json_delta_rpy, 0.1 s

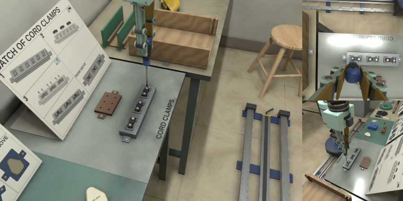R 631 -678 216, 0 0 -100, 10 100 0, 32. Camera 394 28 726, 21 -67 -71, -96 -29 0

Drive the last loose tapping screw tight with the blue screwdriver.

{"arm": {"position": {"x": -0.2, "y": 0.9, "z": 0.2}, "rotation": {"roll": 0.0, "pitch": 0.0, "yaw": 8.9}, "grip": 0.00}}
